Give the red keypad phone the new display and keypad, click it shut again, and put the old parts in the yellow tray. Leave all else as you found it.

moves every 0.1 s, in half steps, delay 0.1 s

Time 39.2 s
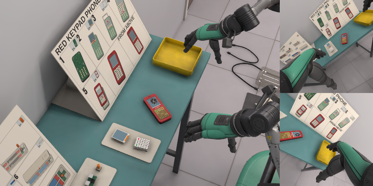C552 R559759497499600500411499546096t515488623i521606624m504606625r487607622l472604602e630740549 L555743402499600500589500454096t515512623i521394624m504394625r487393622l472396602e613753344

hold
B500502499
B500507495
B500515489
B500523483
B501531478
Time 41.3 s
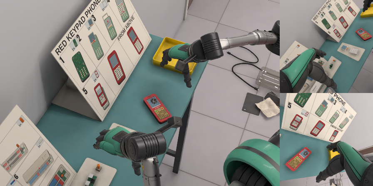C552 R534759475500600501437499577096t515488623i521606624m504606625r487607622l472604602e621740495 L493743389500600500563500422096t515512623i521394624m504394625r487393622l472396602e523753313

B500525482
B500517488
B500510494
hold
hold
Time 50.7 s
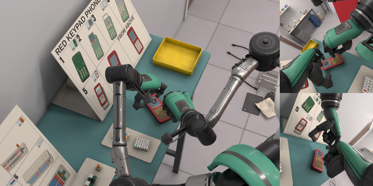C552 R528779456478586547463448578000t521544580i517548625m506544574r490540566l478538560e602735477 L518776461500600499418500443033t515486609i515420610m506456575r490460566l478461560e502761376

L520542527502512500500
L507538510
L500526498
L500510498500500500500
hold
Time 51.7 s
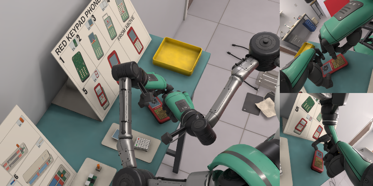C552 R527779457479586547464448578000t521544580i517548625m506544574r490540566l478538560e601735477 L522786466500600500413500450033t515486609i515420610m506456575r490460566l478461560e504765379

R494510502 L498524500500502500500
R500516500e500518498 L500518500
R500522498e502526500 L502514500
R500522500e504530500 L500512500
R500516500e504524498 L498508500
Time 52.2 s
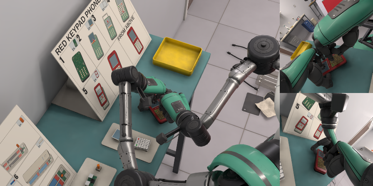C552 R525783457479586547465449578000t521544580i517548625m506544574r490540566l478538560e601740476 L522791466500600500412500452033t515486609i515420610m506456575r490460566l478461560e505766378

R500512500e504516500
R502512498 L502500500
Ri500499500
R500506500
Ri500497499
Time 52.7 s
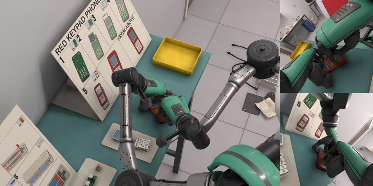C552 R525785457479585547465448578000t521544580i517550625m506544574r490540566l478538560e601742476 L522792466500600500412500452033t515486609i515421609m506456575r490460566l478461560e505767378

R500506502
Ri500496499
R500508502 Lt501495498i501505498
R500512502i501496499
R500514500i500496499
Lt500499500i500501500
R500514502i501495498 Lt500494499i501506498m500500497r500500498l501499498
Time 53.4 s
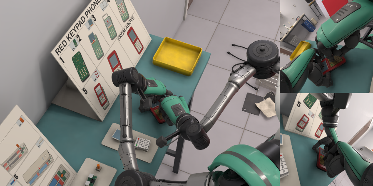C552 R525785457478585548466448578000t521544580i517550625m506544574r490540566l478538560e601742476 L522792466500600500413500452029t516483607i516423608m506456575r490460566l478461560e505767378

Lt501488498i502512496r500500497
Lt501486498i502513496m500500497l501500497
Lt501484496i502515495m500500497r500500497l500500497
Lt501484495m500500497r500500497
Lm500500497r500500497l500500498
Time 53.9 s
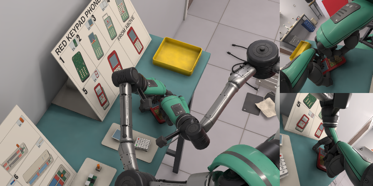C552 R525785457478585548466448578000t521544580i517548624m506544574r490540566l478538560e601742476 L522792466500600500412500452027t516482607i516424608m506456570r491460562l479460556e505767378

Lm500500497r500500497l501499498
hold
Lm500500497r500499497l500499498
L498500502
Lm500500497r499499498l500500498
Ri500497499 L498498502
hold
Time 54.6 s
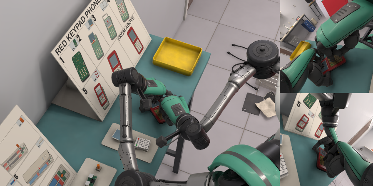C552 R525785457478585548466448578000t521544580i517548625m506544574r490540566l478538560e601742476 L522792466500600500412500452026t516481607i516424608m506456564r490459557l479459552e505767378

Lm500499499r500499499l500499499
Ri500498499
hold
L498496502r500498499
Ri500497499 L498494502500498500500
L498492502
Ri500497498 L498490502
Ri500498499 L498486502
Ri500497498 L500486502
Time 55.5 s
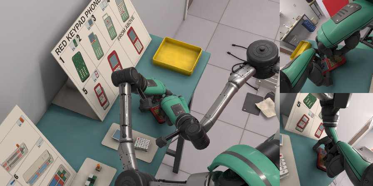C552 R525785457478585548466448578000t521544580i517549625m506544574r490540566l478538560e601742476 L521791466500600500413500451026t516481607i516424608m506455563r490457555l478458551e505766378

L500496502
hold
Ri500498499
hold
Ri500499499
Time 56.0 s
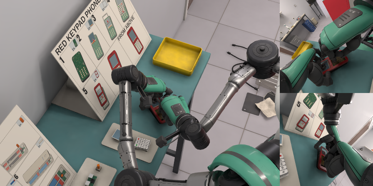C552 R525785457478585548466448578000t521544580i517548625m506544574r490540566l478538560e601742476 L521789467500600500413500451026t516481607i516424608m506455563r490457555l478458551e505766379

Ri500499499
Ri500500499
L498502500
Ri500501500
L498502500
Ri500501500
Ri499502500
hold
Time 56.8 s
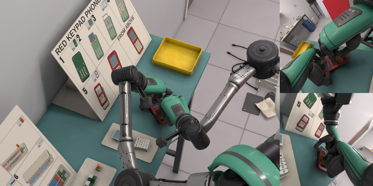C552 R525786457478585548466448578000t521544580i517549625m506544574r490540566l478538560e601742476 L521790466500600500413500451026t516481607i516424608m506455563r490457555l478458551e505766378

R500508502 Lt501488497i502513495
R500500502 Lt501490497i502512496
R500488502i499502500 L500496502t501491498i502510497
R500476502 L500492500t500492498
R508468497 L500484500i501509497
R524468492i500501500e505468510 L500474498t500492498
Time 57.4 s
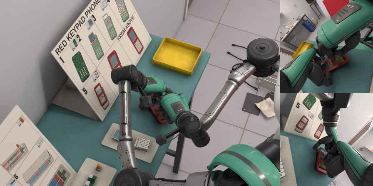C552 R526782457479586547465448578000t521544580i517548625m506544574r490540566l478538560e601740476 L521788466500600500413500451027t516481607i517424608m506455563r490457555l478458551e505765379

R543474487i500500501e501432508 L499472510500496500500t500493498i501508497
R561484484e498402502 L496482530500486500500i501508498
R569494481i500501500e498404494 L493494551500476500500
R565498484i500499500e501422492 L489498567500470500500
R555498486i500500501e501442490 L487500575500466500500t500494499
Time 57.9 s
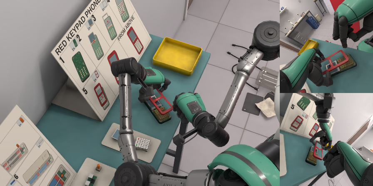C552 R539778453478586547465448578000t521544580i517548624m506544574r490540566l478538560e602720477 L520785475500600500421500439027t516481607i516424608m506455563r490457555l478458551e506763385

R543498489i500499500e501458492 L487502579500464502500
R530500492i499500500e499474492 L489516567500466502500
Ri500501500 L491530549502468502500
L494538526502474500500
L497534510502482500500
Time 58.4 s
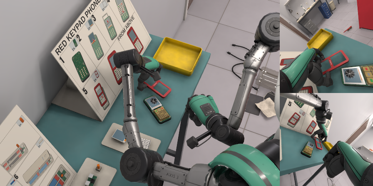C552 R546778452479586547465449579000t521544580i518546624m506544574r490540566l478538560e602714476 L517789490500600499440500420028t516482607i516424608m506455563r490457555l478458551e509762392

L500524502502490502500
R500498500502500500500i500502501
hold
L500500500500498500500
hold
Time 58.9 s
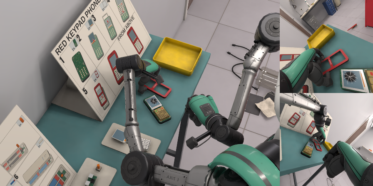C552 R546778452479585547465448578000t521544580i518548625m506544574r490540566l478538560e602714476 L517792490500600500444500417028t516482607i516424608m506455563r490457555l478458551e509764391

L500500500500500500500
Lt500494499i501505499
Lt500498500i500502500
R498500500 L500498500t500501500i500499500
R484502505e500516506 L500496500i500499500
R467506510498500500500e498528506 L500492500t499502500i500498500
R447508516e496540506 L500484500t499503501i499498501
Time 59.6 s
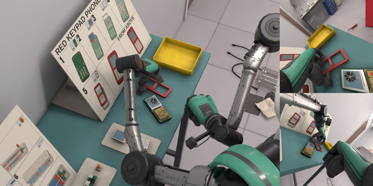C552 R544778452479585548465448578000t521544580i518548625m506544574r490540566l478538560e602715476 L517792490500600500444500417030t516483607i516423608m506455563r490457555l478458551e509764391

R435508520e494548502 L500476496t499503502i499498502
R431510521e494556502 L503474482m500501502r500501502l500501501
R435512520e494558498 L506474466500504500500m500501506r500502504l500502504
R447516516e496554498 L505482458500516500500r500504505l500501503
R463518511500498502500e498546496 L505488456500530498500m500500506r500502506l501501505
